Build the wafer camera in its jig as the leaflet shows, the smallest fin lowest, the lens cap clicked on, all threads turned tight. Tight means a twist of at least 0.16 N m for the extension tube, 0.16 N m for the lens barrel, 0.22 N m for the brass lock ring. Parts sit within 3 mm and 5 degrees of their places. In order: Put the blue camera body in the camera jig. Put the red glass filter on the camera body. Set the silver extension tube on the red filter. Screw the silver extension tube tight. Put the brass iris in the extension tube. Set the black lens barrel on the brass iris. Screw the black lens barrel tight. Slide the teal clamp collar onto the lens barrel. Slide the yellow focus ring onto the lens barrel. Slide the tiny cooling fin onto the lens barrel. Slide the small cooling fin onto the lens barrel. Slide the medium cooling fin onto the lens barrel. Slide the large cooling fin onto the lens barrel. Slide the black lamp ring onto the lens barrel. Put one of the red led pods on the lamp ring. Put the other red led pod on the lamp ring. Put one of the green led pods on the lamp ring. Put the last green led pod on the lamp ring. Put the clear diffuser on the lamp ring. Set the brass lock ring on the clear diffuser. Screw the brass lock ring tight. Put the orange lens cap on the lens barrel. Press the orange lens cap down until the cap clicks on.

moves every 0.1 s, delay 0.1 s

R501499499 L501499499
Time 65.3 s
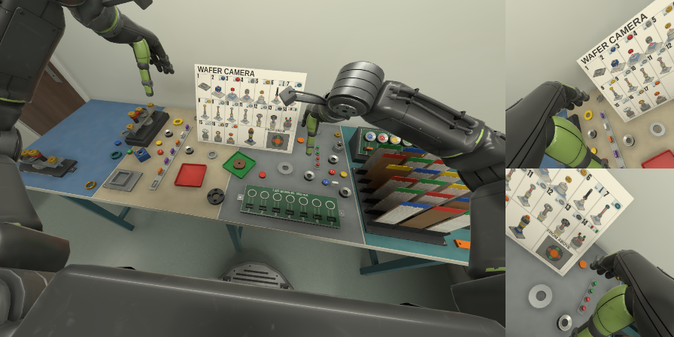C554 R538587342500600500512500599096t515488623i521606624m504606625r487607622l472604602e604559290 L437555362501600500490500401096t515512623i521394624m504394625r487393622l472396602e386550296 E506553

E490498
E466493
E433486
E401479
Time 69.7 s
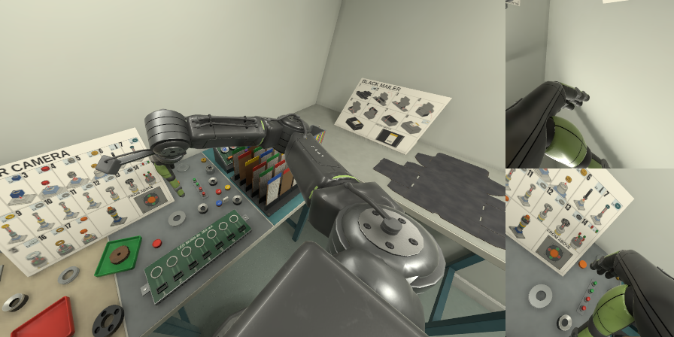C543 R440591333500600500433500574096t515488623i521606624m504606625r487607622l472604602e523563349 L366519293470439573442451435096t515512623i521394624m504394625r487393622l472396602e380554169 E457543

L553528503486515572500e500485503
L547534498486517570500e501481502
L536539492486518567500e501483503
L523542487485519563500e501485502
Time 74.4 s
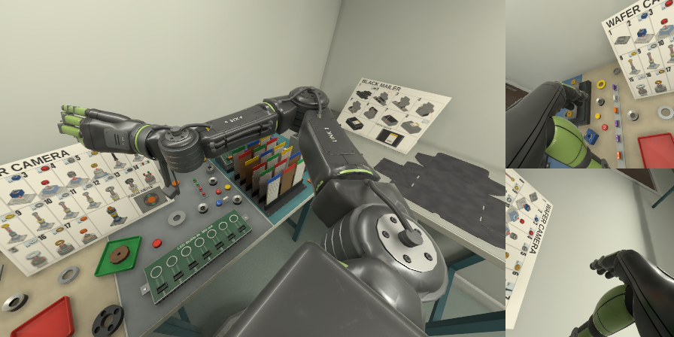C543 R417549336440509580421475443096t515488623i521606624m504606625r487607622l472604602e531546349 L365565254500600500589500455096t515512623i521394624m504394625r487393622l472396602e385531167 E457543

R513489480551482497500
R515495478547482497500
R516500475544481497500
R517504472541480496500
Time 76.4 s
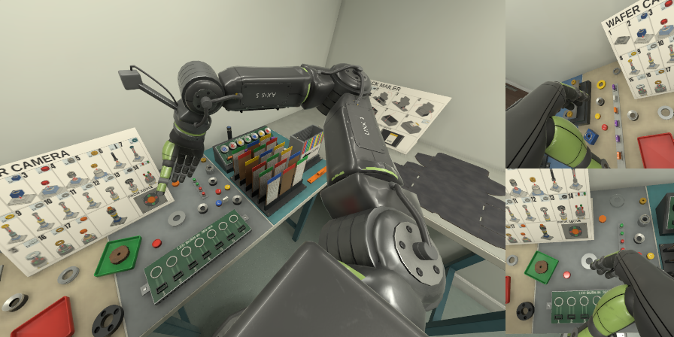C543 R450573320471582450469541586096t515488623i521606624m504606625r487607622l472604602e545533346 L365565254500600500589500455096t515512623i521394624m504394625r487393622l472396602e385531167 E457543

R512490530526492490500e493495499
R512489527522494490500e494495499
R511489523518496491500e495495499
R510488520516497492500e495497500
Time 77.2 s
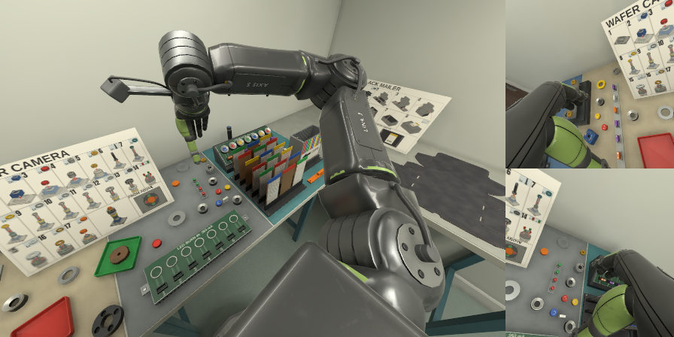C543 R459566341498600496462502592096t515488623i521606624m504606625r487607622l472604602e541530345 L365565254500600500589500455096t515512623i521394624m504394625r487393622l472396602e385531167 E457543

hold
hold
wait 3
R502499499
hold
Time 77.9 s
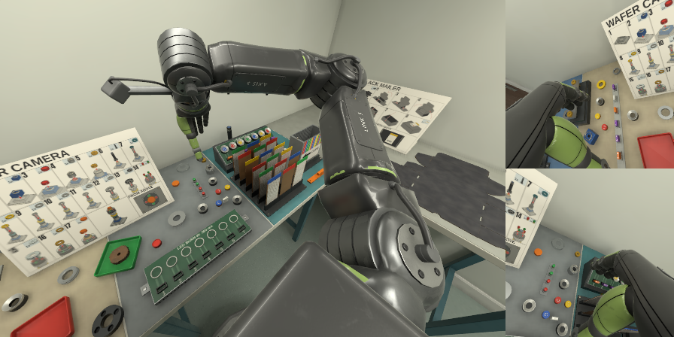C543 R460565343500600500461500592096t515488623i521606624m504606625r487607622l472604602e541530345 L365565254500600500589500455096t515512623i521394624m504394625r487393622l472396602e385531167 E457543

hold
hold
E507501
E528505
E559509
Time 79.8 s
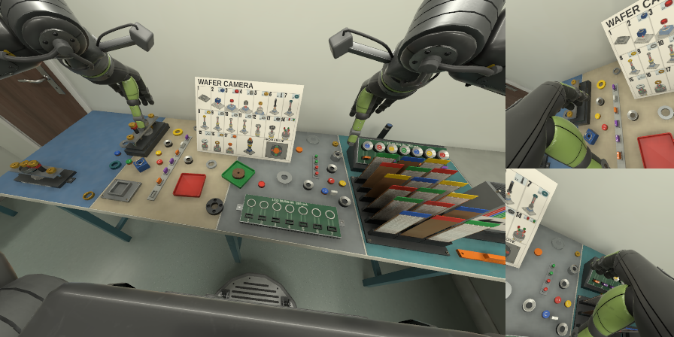C551 R558562333500600500543500590096t515488623i521606624m504606625r487607622l472604602e613528274 L429562346500600500525500403096t515512623i521394624m504394625r487393622l472396602e376529274 E506550

B503489521
B505479539
B507472554
B509468561
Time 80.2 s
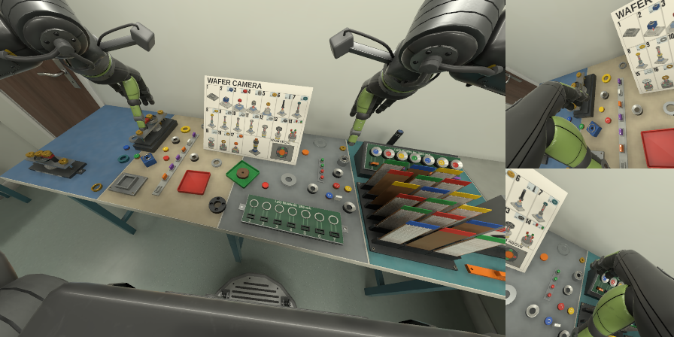C551 R558562333500600500543500590096t515488623i521606624m504606625r487607622l472604602e615528273 L429562346500600500525500403096t515512623i521394624m504394625r487393622l472396602e377528275 E506550

B509468561
B508471554
B506478542
L496500499 B504487526
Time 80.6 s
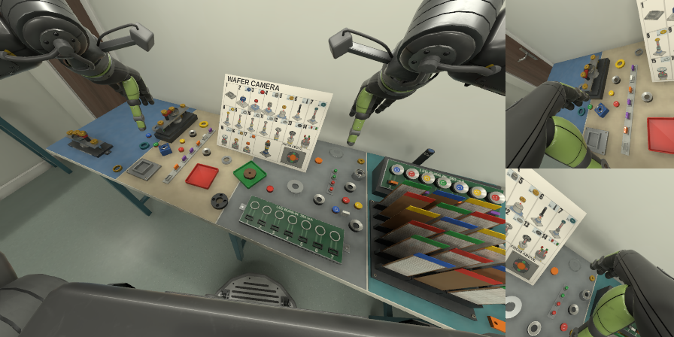C551 R557563333499600500543500590096t515488623i521606624m504606625r487607622l472604602e612528274 L428562346500600500525500403096t515512623i521394624m504394625r487393622l472396602e375529274 E506550

hold
hold
hold
hold
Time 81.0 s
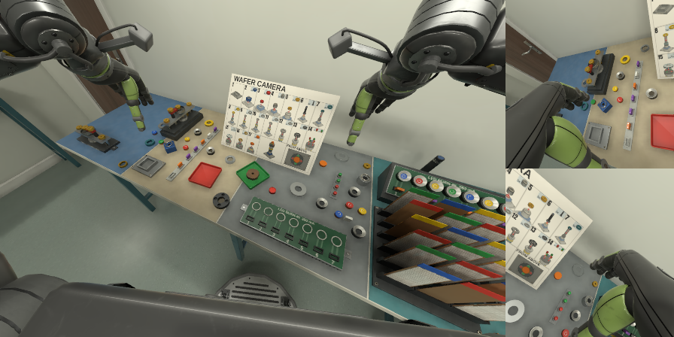C551 R557562333500600500543500590096t515488623i521606624m504606625r487607622l472604602e613528274 L428562346500600500525500403096t515512623i521394624m504394625r487393622l472396602e376529274 E506550

hold
hold
hold
hold
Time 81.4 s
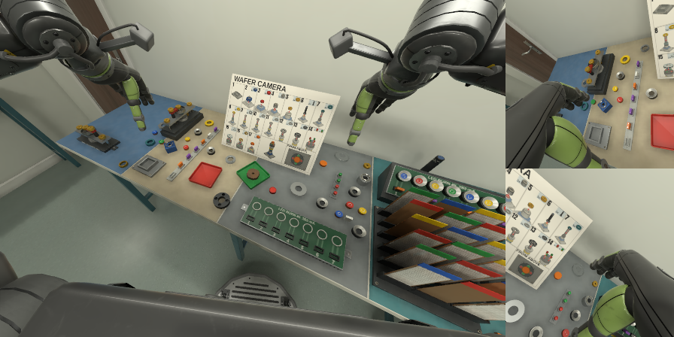C551 R558562333500600500543500590096t515488623i521606624m504606625r487607622l472604602e613528274 L428562346500600500525500403096t515512623i521394624m504394625r487393622l472396602e376529274 E506550

hold
hold
Li501500500r500505501
Lm501500500r500528499l501515506
Li502500500m502500500r501560477l505546502
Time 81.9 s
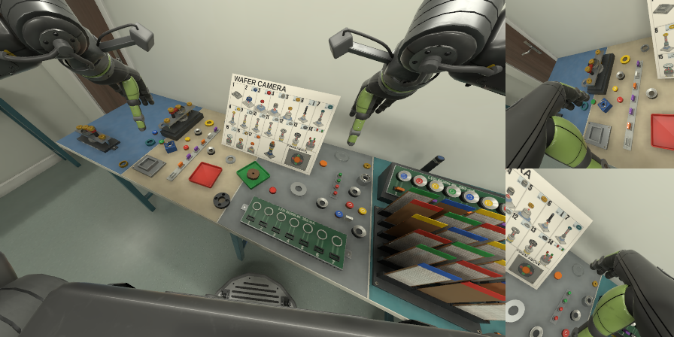C551 R558562333500600500543500590096t515488623i521606624m504606625r487607622l472604602e613528274 L429562346500600500525500403096t515512623i522394624m504394625r488397622l472396602e376529274 E506550

Lr502558452l507563477
Lr505533448l506546454
Ll504518458
Lr500500489l500500480
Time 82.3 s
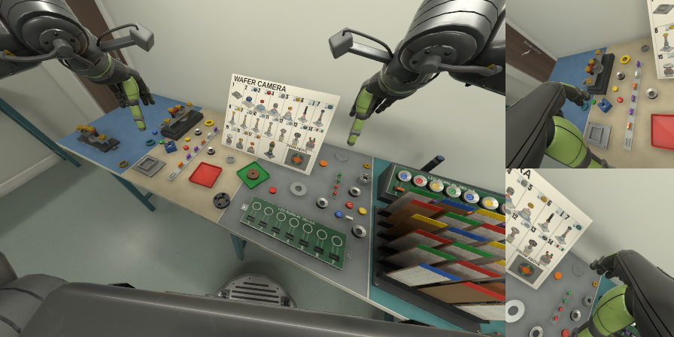C551 R558562333500600500543500590096t515488623i521606624m504606625r487607622l472604602e613528274 L429562346500600500525500403096t515512623i523394624m506394625r490460572l478462572e376529274 E506550

Lr500500497l501500497
L499502501t500491501i501513501m500509500l501500497
L496509507500499500500t500488501i501515501m500512500
L491518515500497500500t500487501i500513500m500512500
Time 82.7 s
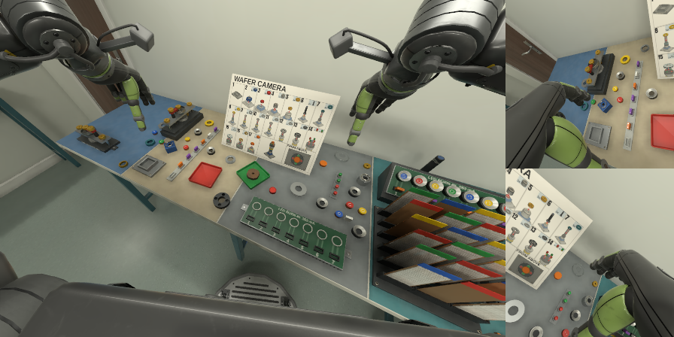C551 R558562333500600500543500590096t515488623i521606624m504606625r487607622l472604602e613528274 L428563347500600500525500403096t515510624i523398625m506396625r490460567l479462562e376529274 E506550

L486527523500496500500t500488500i500510500m500512500
L482534529500496500500t500494500i500505500m500511500
L481538532501495500500t500495500i500504500m500505500
L480539533501495500500i500501500
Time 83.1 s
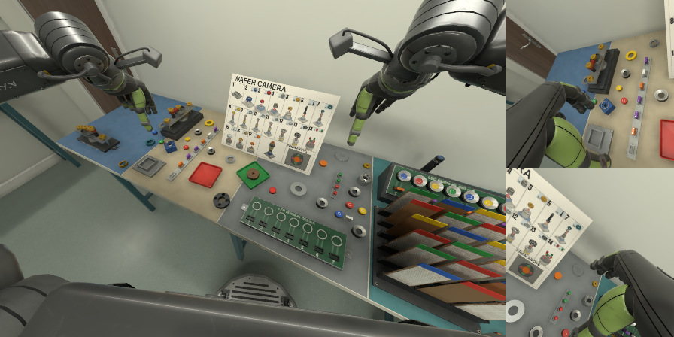C551 R558562333500600500543500590096t515488623i521606624m504606625r487607622l472604602e613528274 L421576358500600499531499405065t515494624i524414625m506414625r490460566l479461560e377534279 E506550

L480538532501495500500t500492500i500504500m500502500r500500499l500499499e508506516
L481538532501495500500t500499500i500501500m500501500r500499500l500499500
L481538532501495500500t500493500i500504500m500505500r500499499l500500499
L480539533501495500500t500501500i500499500m500501500r500500501l500500501
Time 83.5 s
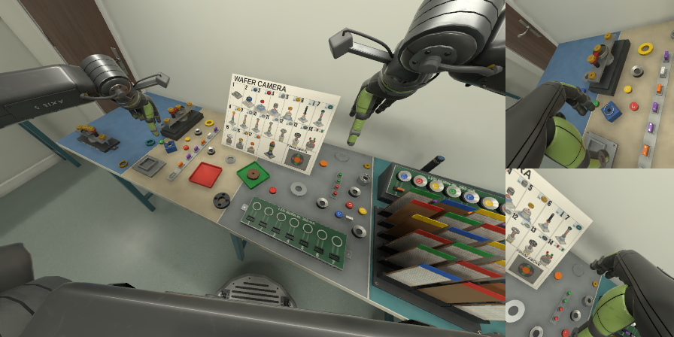C551 R558562333500600500543500590096t515488623i521606624m504606625r487607622l472604602e613528274 L414591371500600500537500407058t515489624i524417625m506415625r490460566l479461559e379536284 E506550

L480538533501495500500
L482535531501495500500
L485530526501495500500i500499500
L491520518
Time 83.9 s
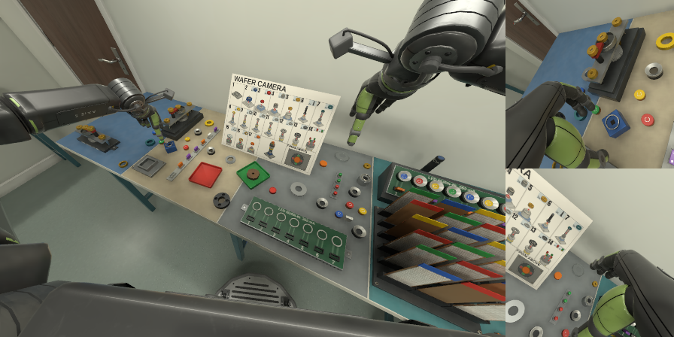C551 R558562333500600500543500590096t515488623i521606624m504606625r487607622l472604602e613528273 L404610386500600499545499410059t515490624i524416625m506416625r490460566l479461560e387543296 E506550

L497508508
L500500501
hold
hold
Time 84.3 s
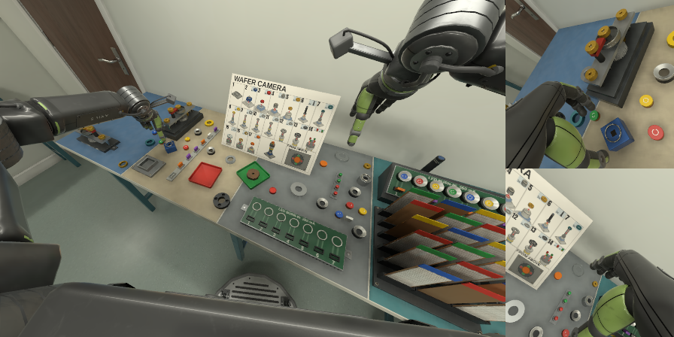C551 R558562333500600500543500590096t515488623i521606624m504606625r487607622l472604602e613528273 L402614390500600500546500411059t515490624i524416625m506416625r490460566l479461560e389545298 E506550

L501508500500499501500
L502518501
L503523501500499500500
L503521501
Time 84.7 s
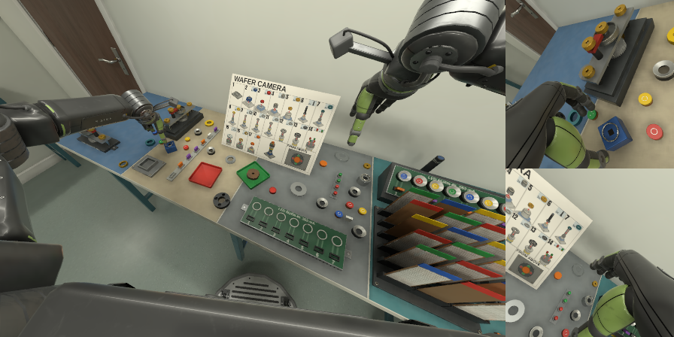C551 R558562333500600500543500590096t515488623i521606624m504606625r487607622l472604602e613528273 L403619391500600500547500412059t515490624i524416625m506416625r490460566l479461560e390547300 E506550

L502518500
L501516499
L500512498
L500509499
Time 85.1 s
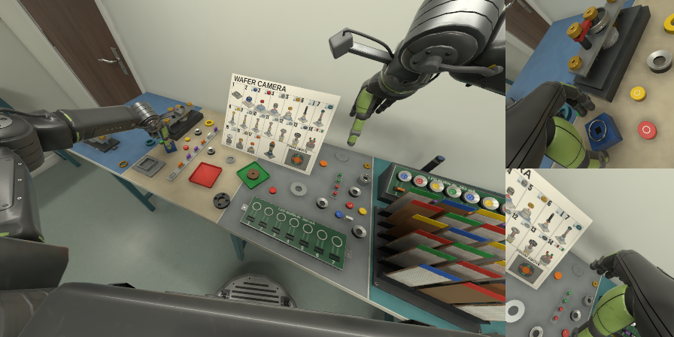C551 R558562333500600500543500590096t515488623i521606624m504606625r487607622l472604602e613528273 L403628391500600500547500412059t515490624i524416625m506416625r490460566l479461560e392551301 E506550

L500506499
L501504498
hold
L501499499
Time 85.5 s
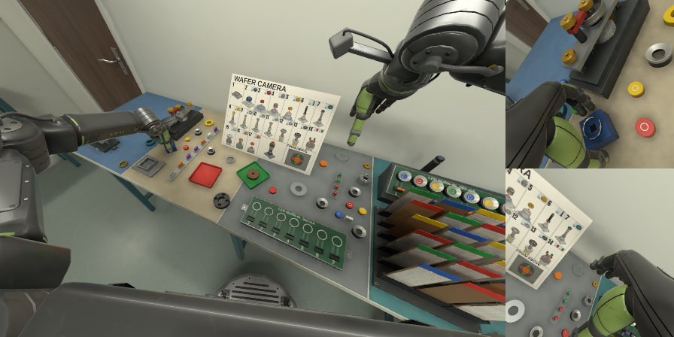C551 R558562333500600500543500590096t515488623i521606624m504606625r487607622l472604602e613528273 L403631391500600500547500412059t515490624i524416625m506416625r490460566l479461560e392552301 E506550

hold
hold
Lt500495500i500505500m500505500
hold
Lt500495500i500505500m500505500
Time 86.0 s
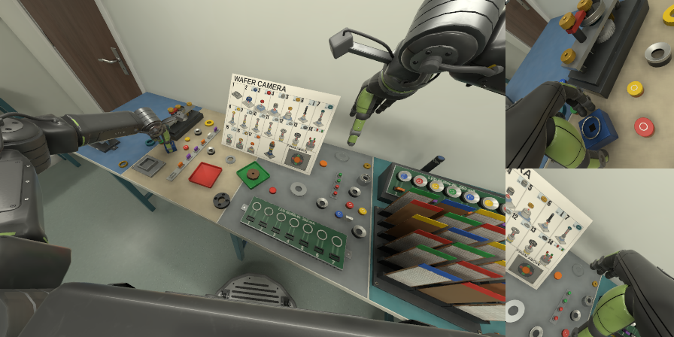C551 R558562333500600500543500590096t515488623i521606624m504606625r487607622l472604602e613528273 L403631391500600500547500412052t515487624i524420625m506420625r490460566l479461560e392552302 E506550

Lt500496500i500505500m501505500
Lt500496500i500505500m501505500
Lt500496500i500505500m500505500
Lt500496500i500505500m500499500
